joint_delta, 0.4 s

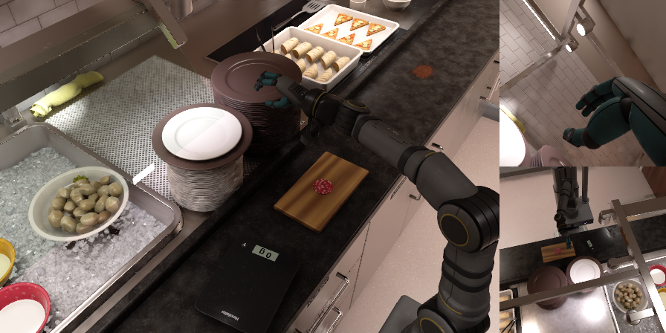R joints 19 3 -4 95 -68 -25 63, 607 -123 1198, 82 -3 -57, 57 7 82, 30, tips 13 18 104, 18 61 105, 4 61 105. Torso joints 448. Camera 81 559 1821, 46 -54 -70, -78 -62 -4

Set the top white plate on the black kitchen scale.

R520577489484373327615501t500500500m500499499
